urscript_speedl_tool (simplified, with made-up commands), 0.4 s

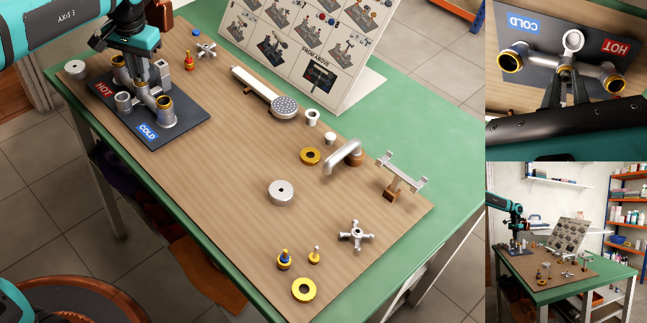R -221 695 809, 0 100 0, -93 0 38, 18. Camera 790, 1 78 63, 100 -1 0

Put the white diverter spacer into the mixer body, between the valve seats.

speedl(in_tool([0.000, 0.002, 0.002, 0.00, 0.01, 0.00]), a=5)
rq_move(181)
